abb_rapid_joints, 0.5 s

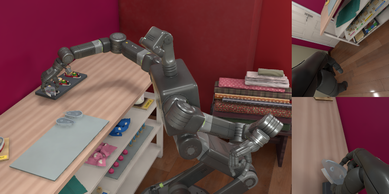R joints 115 58 -107 81 84 -52 5, 637 -388 898, 6 -19 -98, 95 31 0, 33, tips 15 14 124, 15 78 126, 7 45 63, -10 43 56, -22 42 50. L joints -51 -6 130 117 118 -110 -85, -121 463 921, 11 40 -91, -97 26 0, 12, tips 15 -27 124, 16 -65 126, 7 -44 74, -10 -40 66, -21 -39 59. Torso joints 182. Base. Camera 401 1533 1941, -13 -85 -51, -99 16 -1
T_ROB_R: MoveAbsJ [115.3,57.6,-107.2,80.7,84.2,-51.7,5.2], vmax, fine, tool0;
T_ROB_R: g_MoveTo 33.0;
T_ROB_R: Set_thumb [15.1,13.7,124.4];
T_ROB_R: Set_index [15.1,78.1,125.5];
T_ROB_R: Set_middle [6.6,45.3,62.7];
T_ROB_R: Set_ring [-10.0,43.3,55.7];
T_ROB_R: Set_little [-21.9,41.9,50.5];
T_ROB_L: MoveAbsJ [-51.1,-6.4,129.8,117.4,118.3,-110.3,-84.6], vmax, fine, tool0;
T_ROB_L: g_MoveTo 11.9;
T_ROB_L: Set_thumb [14.7,-27.5,124.2];
T_ROB_L: Set_index [15.7,-65.1,125.9];
T_ROB_L: Set_middle [6.7,-43.7,73.8];
T_ROB_L: Set_ring [-9.7,-40.1,65.8];
T_ROB_L: Set_little [-21.4,-38.9,59.3];
Set_torso [182.3];
Set_base [0.0,0.0,0.0];

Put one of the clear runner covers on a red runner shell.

T_ROB_R: MoveAbsJ [106.1,56.3,-95.1,55.0,112.1,-58.5,-51.1], vmax, fine, tool0;
T_ROB_R: g_MoveTo 17.7;
T_ROB_R: Set_thumb [15.9,24.3,123.4];
T_ROB_R: Set_index [15.9,67.6,124.4];
T_ROB_R: Set_middle [6.6,44.6,62.6];
T_ROB_R: Set_ring [-10.1,43.5,55.5];
T_ROB_R: Set_little [-21.5,41.9,50.4];
T_ROB_L: Set_thumb [14.8,-27.5,124.1];
T_ROB_L: Set_index [15.6,-65.2,125.9];
T_ROB_L: Set_middle [6.6,-43.7,73.2];
T_ROB_L: Set_ring [-9.7,-40.1,65.9];
T_ROB_L: Set_little [-20.8,-39.0,58.7];
